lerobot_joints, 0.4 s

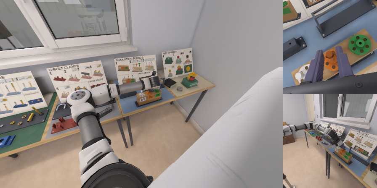R joints -8 93 92 110 130 75 -77, 690 -426 153, 58 -36 -73, -53 -85 0, 23. Torso joints 635. Base. Camera 239 -46 632, 61 -41 -68, -55 -83 0
{"j1.pos": -7.8, "j2.pos": 93.0, "j3.pos": 91.9, "j4.pos": 110.0, "j5.pos": 129.8, "j6.pos": 74.5, "j7.pos": -77.5, "grip.pos": 21, "t1.pos": 634.6, "forward.pos": 0.0, "left.pos": 0.0, "turn_left.pos": 0.0}

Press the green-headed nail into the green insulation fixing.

{"j1.pos": -7.7, "j2.pos": 93.0, "j3.pos": 91.8, "j4.pos": 109.7, "j5.pos": 129.5, "j6.pos": 74.5, "j7.pos": -77.2, "grip.pos": 25, "t1.pos": 645.0, "forward.pos": 0.0, "left.pos": 0.0, "turn_left.pos": 0.0}
